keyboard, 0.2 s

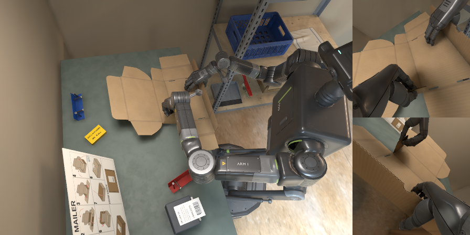R 217 1148 785, -7 100 -1, -93 -7 -35, 85, tips 15 -2 125, 20 97 125, 3 99 124, -12 93 122, -27 92 108. L 95 1080 585, 17 96 -23, 44 -28 -85, 0, tips 14 -30 123, 20 -44 123, 4 -46 125, -13 -48 122, -27 -49 109. Base. Camera 1960, 8 88 46, 100 -9 0

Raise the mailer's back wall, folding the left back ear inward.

R> d2 s8 x1 thumb 0 -2 -1 little -1 -2 0 L> d20 f3 s5 q2 j8
